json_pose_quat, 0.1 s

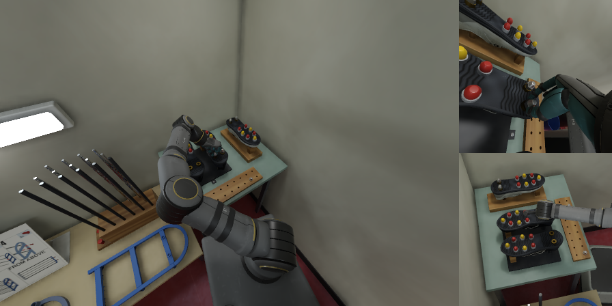R 496 47 938, 1 0 -100, -23 -97 -1, 4, tips 10 28 104, 19 51 106, 6 38 52. Base. Camera 14 135 1489, 63 -21 -75, -32 -95 0
{"arm": {"position": [0.496, 0.047, 0.938], "rotation": [0.003, -0.993, 0.118, -0.005], "gripper": 0.004, "thumb": [0.010, 0.028, 0.104], "index": [0.019, 0.051, 0.106], "middle": [0.006, 0.038, 0.052]}, "base": [0.000, 0.000, 0.000]}

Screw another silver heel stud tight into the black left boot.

{"arm": {"position": [0.497, 0.046, 0.938], "rotation": [0.001, -0.915, 0.403, -0.002], "gripper": 0.000, "thumb": [0.019, 0.047, 0.096], "index": [0.017, 0.031, 0.097]}}
